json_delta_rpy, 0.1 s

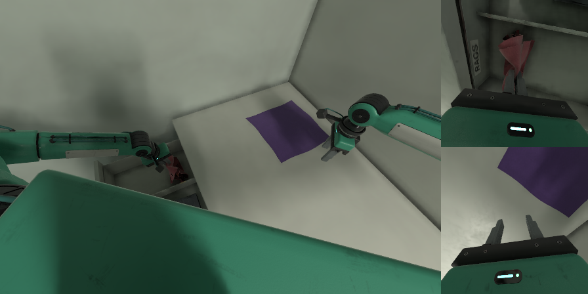R 546 -270 916, -4 5 -100, 99 -12 -5, 50. L 438 348 749, 20 -15 -97, -60 76 -24, 4. Base. Head 14 57. Camera 122 18 1480, 52 13 -84, 24 -97 0

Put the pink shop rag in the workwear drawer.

{"left": {"position": {"x": -5.3, "y": 6.5, "z": -1.2}, "grip": 0.00}}
